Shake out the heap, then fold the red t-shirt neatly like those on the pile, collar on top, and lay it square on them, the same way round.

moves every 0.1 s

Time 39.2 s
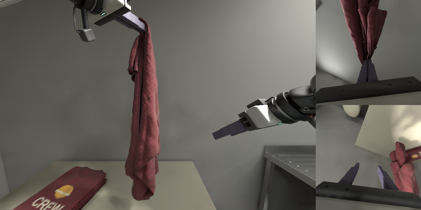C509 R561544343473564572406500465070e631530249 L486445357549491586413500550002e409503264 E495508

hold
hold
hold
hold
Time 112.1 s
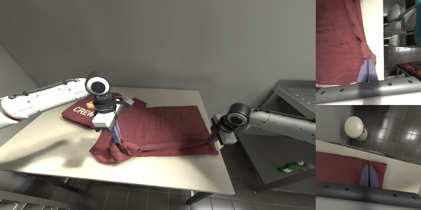C543 R572637322500599515499515401003e626553262 L457609309500599485500485401004e391550281 E500542

L500514525493500500500
L500515525494500500500
L500514525494500500500
L501514524493500500500
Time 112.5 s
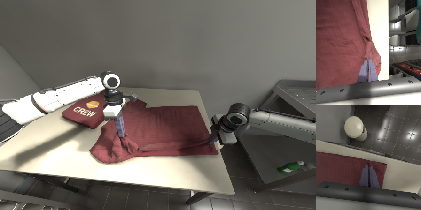C543 R572637322500599515499515401003e626553262 L457615320500597474500474403004e399553287 E500542

L501515523493500500500
L500517522495500500500
L500518520496500500500
L500519518496500500500
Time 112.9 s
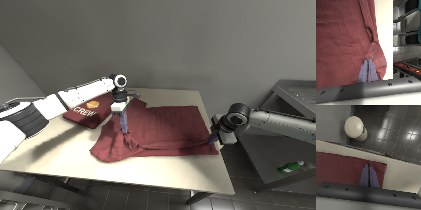C543 R572637322500599515499515401003e626553262 L457622328501594466499466406004e410555292 E500542

L501520518495500501500
L500520518495500501500
L500518516496500500500
L500511510
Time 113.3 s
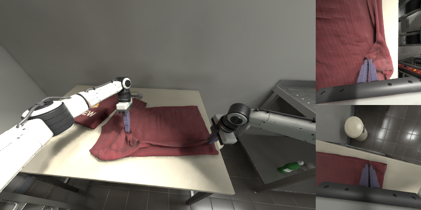C543 R572637322500599514499514401003e626553262 L457631336501590457499457410004e426558296 E500542

hold
hold
hold
hold
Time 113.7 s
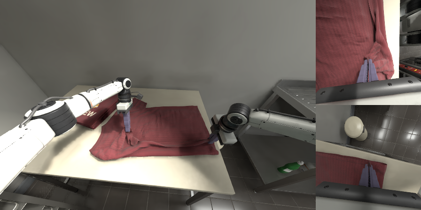C543 R572637322500599514499514401003e626553262 L457631336500591458499458409004e427558296 E500542

hold
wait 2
R500494498499500500500 L500488494503500500500
R500488496498500500500 L499476488506500500500e460489493
R500485496 L498471485507499500500e459486491
